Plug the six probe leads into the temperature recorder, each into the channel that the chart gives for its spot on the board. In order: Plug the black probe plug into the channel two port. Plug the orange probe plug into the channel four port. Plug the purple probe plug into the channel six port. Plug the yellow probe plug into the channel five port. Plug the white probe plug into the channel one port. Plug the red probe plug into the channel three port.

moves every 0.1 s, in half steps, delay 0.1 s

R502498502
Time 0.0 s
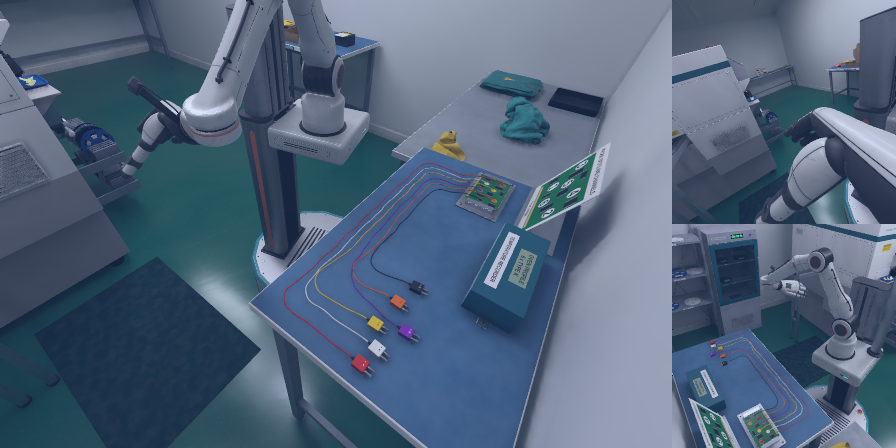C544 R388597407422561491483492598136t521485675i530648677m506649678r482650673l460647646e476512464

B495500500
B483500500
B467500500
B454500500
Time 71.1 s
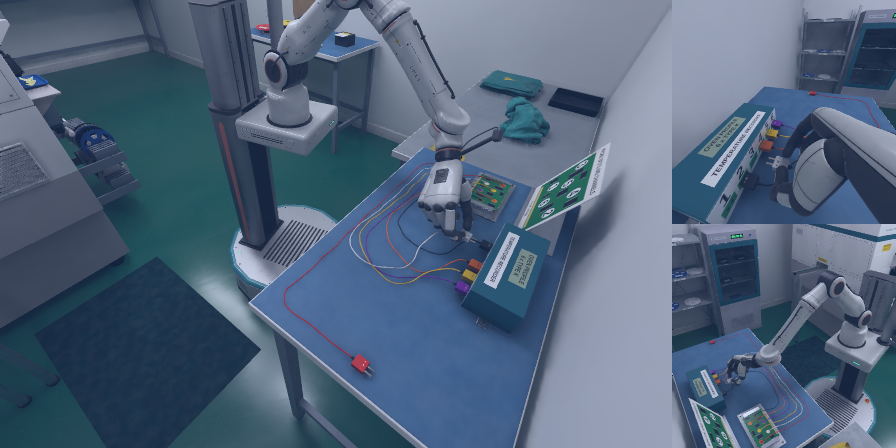C544 R589640387545582465438500422008t525546654i525586657m510564589r486561580l469559573e512525485

R550514545502496500500
R540524525
R527526508500498498500
R515522499
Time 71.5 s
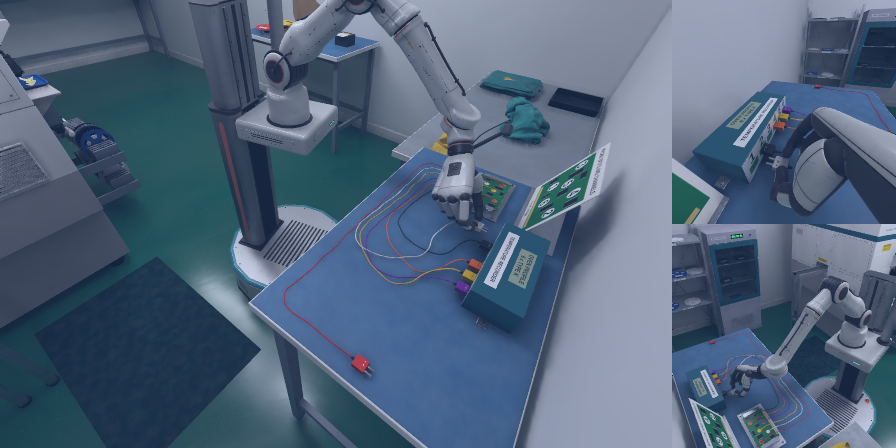C544 R600644397545583466439500421008t525546654i525586657m510564589r486561580l469559573e519529489

R507512497
hold
R498500500
hold
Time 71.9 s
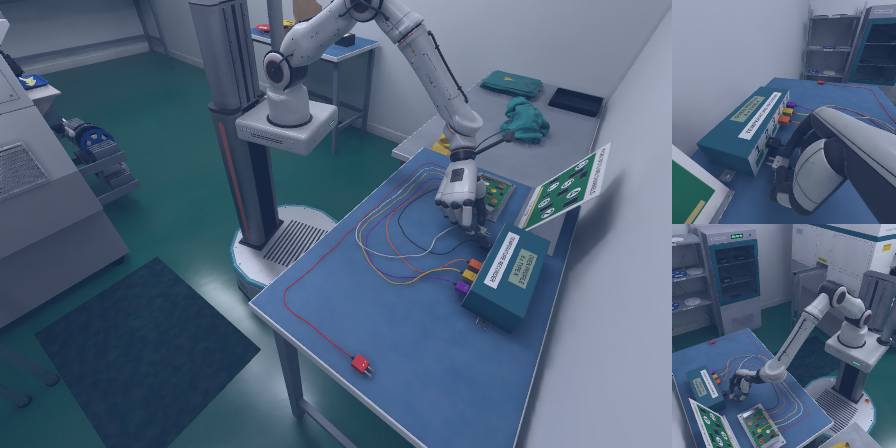C544 R603647397546582466439500420008t525546654i525586657m510564589r486561580l469559573e521532488

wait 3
R506496493500496500500
R511494486500492500500
R511496486t499507498
R510498492500498500500
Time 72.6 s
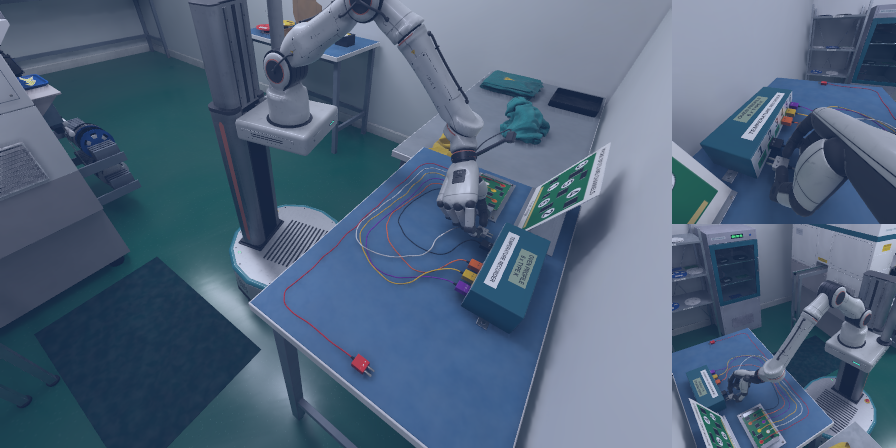C544 R604647395546582467442500419008t525546654i525586657m510564589r486561580l469559573e521533487

R509498494
R508496493t501509496i502492496m500499501
R505496495t502515493i502487493m500499502r500499501l501500501
Rt503519491i503483491m500499501
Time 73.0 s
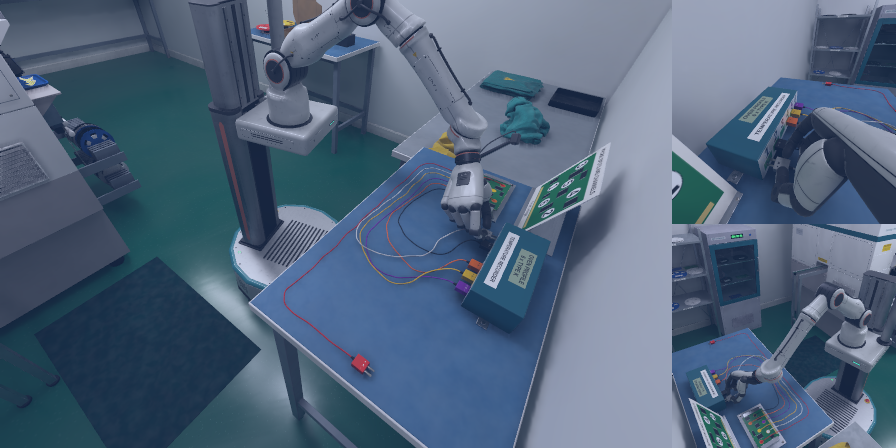C544 R607647394547582468443500418008t523545655i525585656m510564589r486561580l469559573e522534486

R502500500
R502500498t504520491i504482491m500501499r500501499l500500499
R505498497
hold
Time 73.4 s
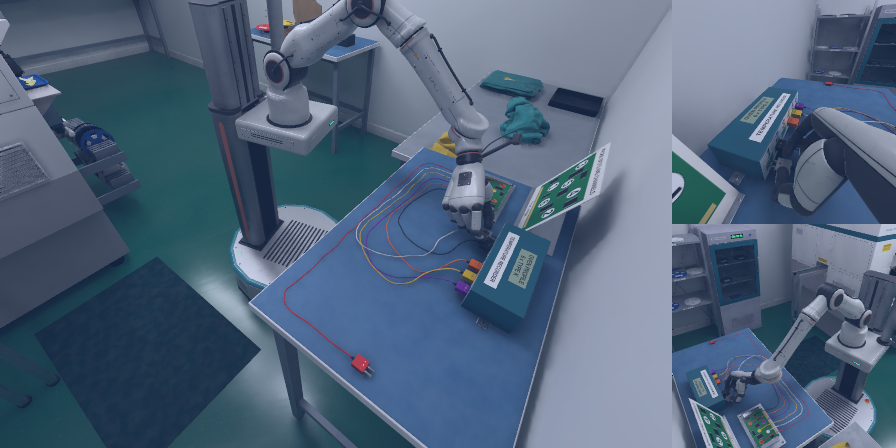C544 R607647393547582468442500418008t523545655i525585656m510564590r486561581l469559573e522535486

R505498497
R505498495
R505498497
R505498495
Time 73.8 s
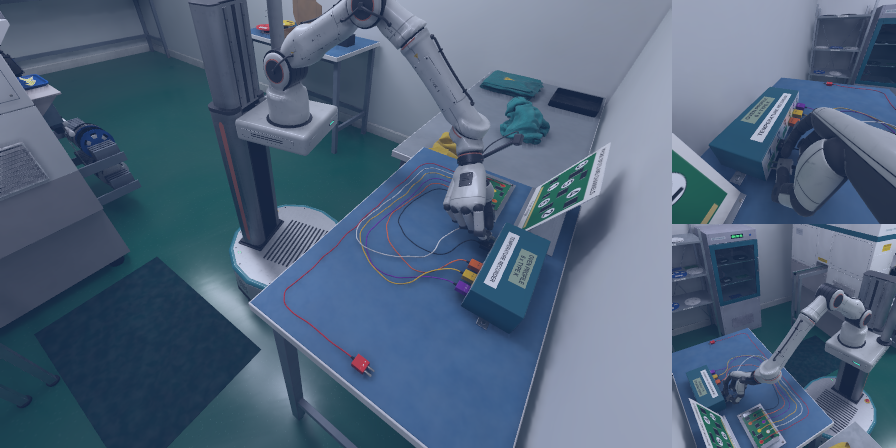C544 R608647393547582468442500418008t522546655i528585657m510564590r486561580l469559572e522535485

hold
R500498500
hold
hold
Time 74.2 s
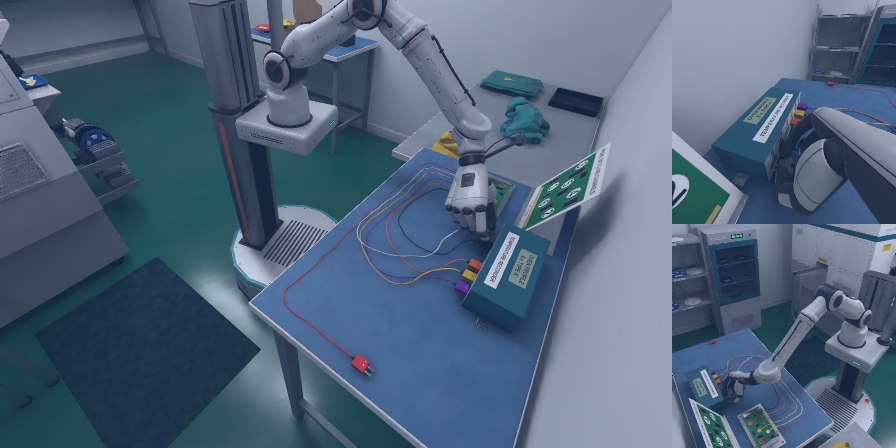C544 R609647392547582468443500418008t523546655i528585657m510564590r486561580l469559572e523536485

R493498505
R488500510502502502500t503516493i500485493m500500499r499500499
R482504517t503514494i500487494
R482508519t503513494i500488494
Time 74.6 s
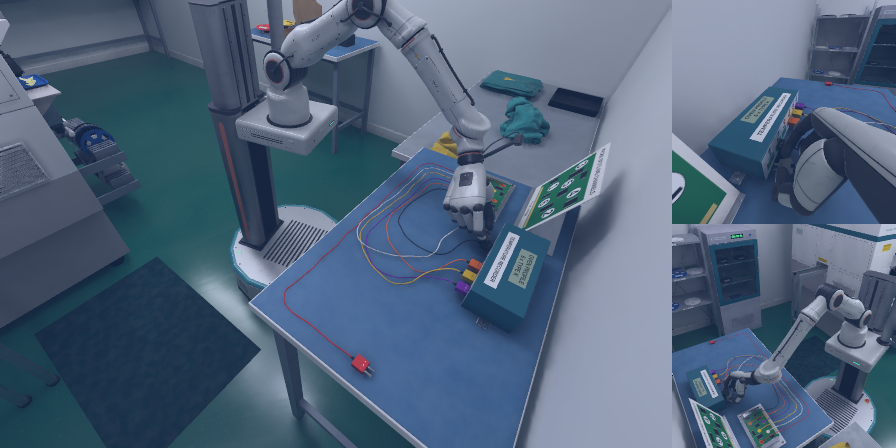C544 R607647394546583468442500419008t523545656i526585657m510564589r486561579l469559572e522535486

R484512517502502502500i502489495
R489514514502504502500t502512495
R494514511502504502500i502490495
R494512507502502502500t501511495
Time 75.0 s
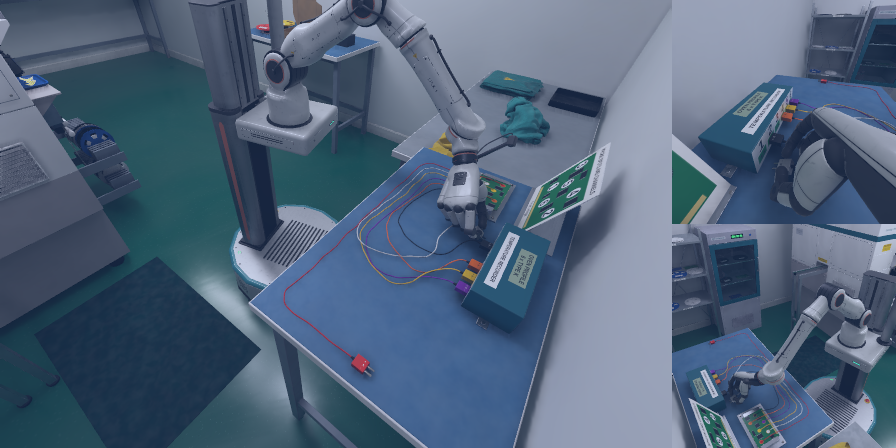C544 R605650397544584468441500420008t524546656i526585657m510564589r485561579l468559572e522534487

R495506505502502502500i501490495
R497502504t501510496
Rt501507497i501494497m500499504r500499502l501499502
R498500502t500501498i500501498m499497510r500498505l501498507
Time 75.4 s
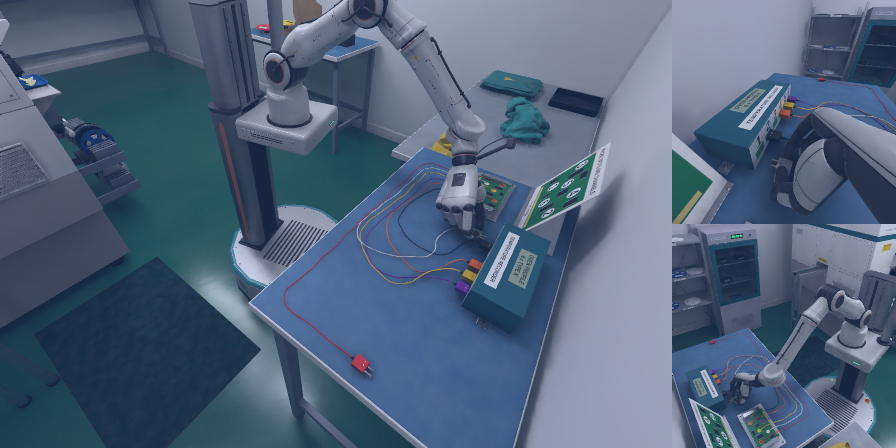C544 R604652398542585468439500420008t524546656i525585657m510564589r485561579l468559572e523535487

Rt500497499i500506499m499499510r500497512l501498508
Rt499496499i499506499m500498511r500498507l501498509
Rt500496500i499505500m500500507
Ri499503500m500499505r500500503l501499504
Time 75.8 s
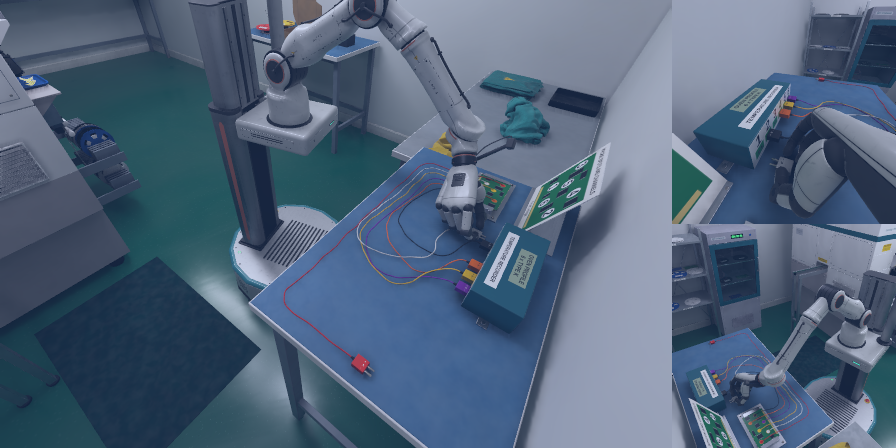C544 R604652398542585468439500420012t524543654i525591656m509561602r486558589l469556582e523535487

Rm500501503
Rr500500503
R498496502r500500502
R496496501i500500501
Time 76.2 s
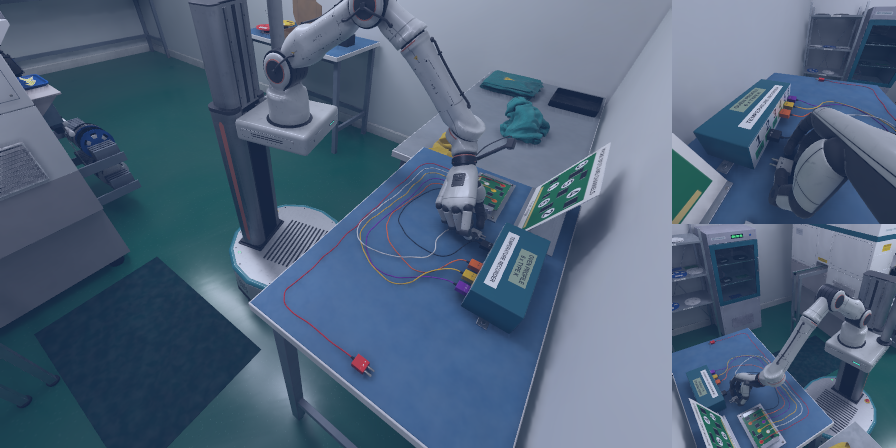C544 R604652398542585468439500420015t525541654i524593656m509562605r486558592l470555585e523535487

Ri500499501
hold
R498498502i500499500
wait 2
R497500504
R494500507
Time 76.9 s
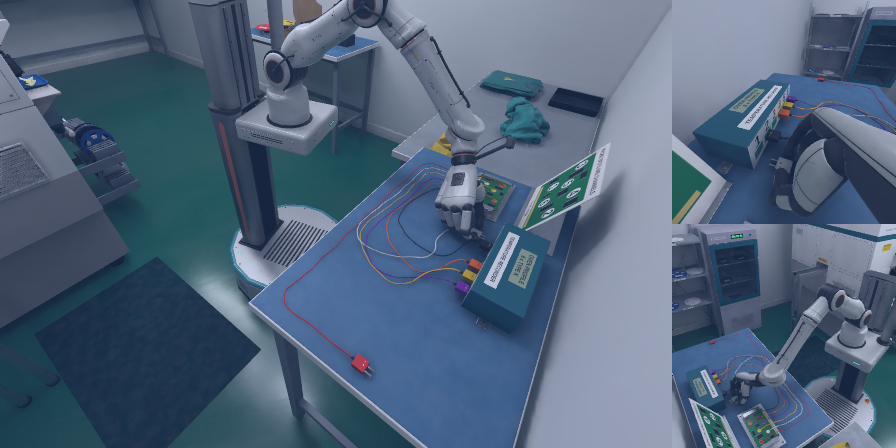C544 R603652398542585468439500420014t525541654i524592657m509562606r486558593l470555585e523535487

R494500507500502500500
R495500505
hold
hold
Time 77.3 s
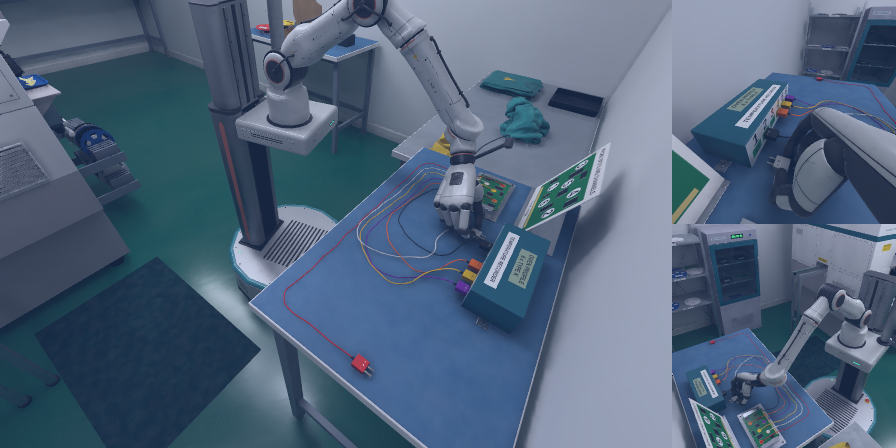C544 R603652399542585467439500421014t525541654i524592657m509562606r486558593l470555585e523535488

hold
Rt500504500i501494499
hold
Rt500504500
Ri501495500
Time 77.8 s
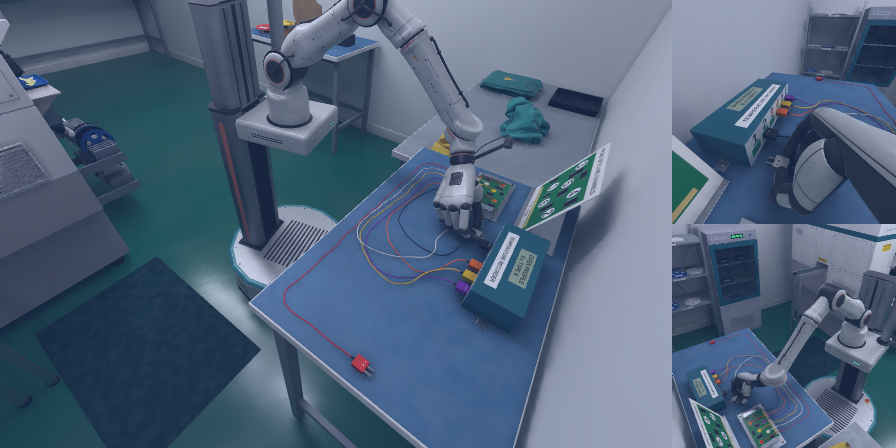C544 R603652399542585467439500421009t525545654i525587656m509562606r486558593l470555585e523535488

Rt500502500
Rt500498500i499500500
Rt500501498i500498498m500500498r500500499l501500499
Rt500505497i500496497m500499495r500500496l501500496
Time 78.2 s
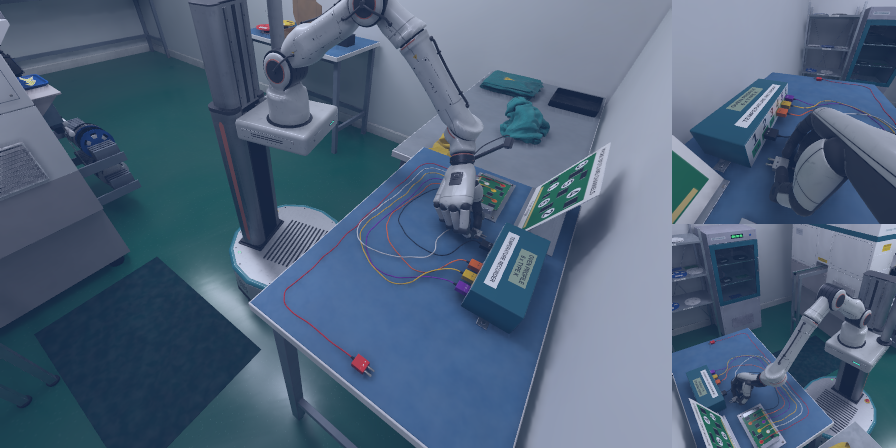C544 R603652399542585467439500421008t525545655i525585657m509562606r486558593l470555585e523535488

Rt500508497i501492497
Rm500500495r500500496l501501496
Rt501508498m500500495r500501496l501501496
Rr500501496
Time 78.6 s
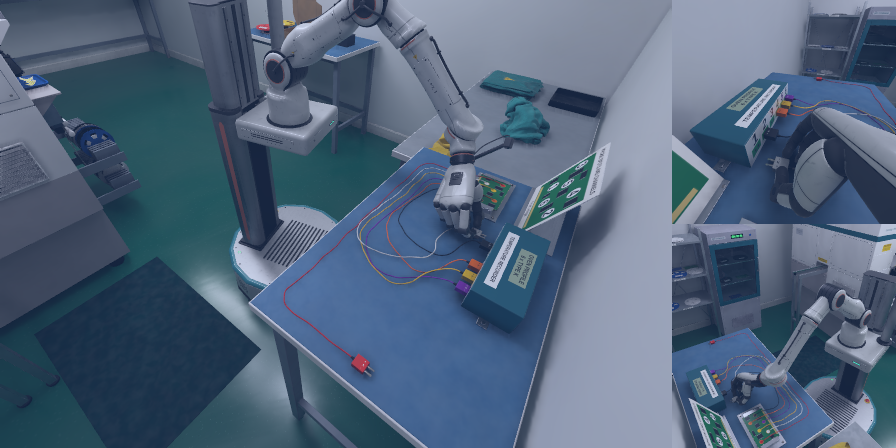C544 R603652399542585467439500421007t524545654i525585657m509562600r486557588l470556580e523535488

Rm500500496r500501496l500501497
Rm500500496r500501496l500501497
hold
Rm500500496r500501496l500501497
